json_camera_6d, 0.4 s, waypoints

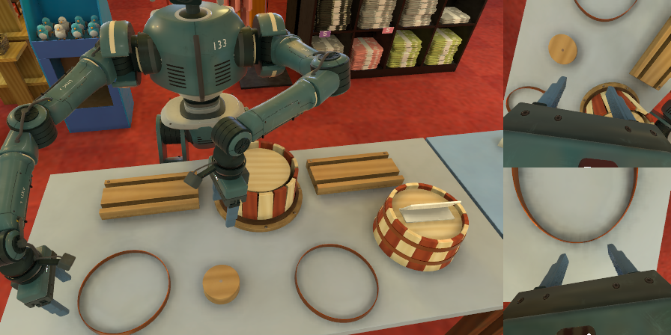R -428 287 807, 16 66 73, 29 68 -67, 74. L -64 94 816, -12 73 67, -41 -65 64, 74. Base. Camera 830, 1 -71 -70
{"right": {"position": [-0.428, 0.287, 0.807], "rotation": [0.945, -0.317, 0.085, 0.289, 0.681, -0.673], "gripper": 0.074}, "left": {"position": [-0.064, 0.094, 0.816], "rotation": [-0.903, 0.195, -0.384, -0.412, -0.650, 0.639], "gripper": 0.074}, "base": [0.000, 0.000, 0.000]}

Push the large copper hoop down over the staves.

{"right": {"position": [-0.430, 0.296, 0.811], "rotation": [0.945, -0.314, 0.090, 0.290, 0.677, -0.677], "gripper": 0.074}, "left": {"position": [-0.175, 0.196, 0.865], "rotation": [-0.851, 0.225, -0.475, -0.502, -0.614, 0.608], "gripper": 0.074}, "base": [0.000, 0.000, 0.000]}
